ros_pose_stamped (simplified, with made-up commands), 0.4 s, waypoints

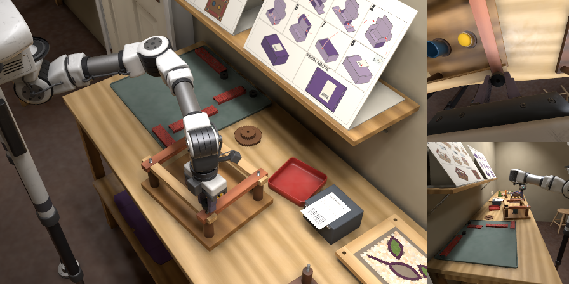R 462 -541 960, 0 1 -100, 12 -99 -1, 29. Base. Camera 49 -1279 2018, 37 61 -70, 83 -55 -4
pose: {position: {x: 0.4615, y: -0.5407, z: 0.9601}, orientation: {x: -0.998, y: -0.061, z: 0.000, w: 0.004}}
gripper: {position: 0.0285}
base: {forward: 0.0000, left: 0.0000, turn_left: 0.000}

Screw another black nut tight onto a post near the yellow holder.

pose: {position: {x: 0.4602, y: -0.5401, z: 0.9445}, orientation: {x: -0.998, y: -0.061, z: 0.000, w: 0.004}}
gripper: {position: 0.0157}
base: {forward: -0.0006, left: 0.0000, turn_left: 0.000}
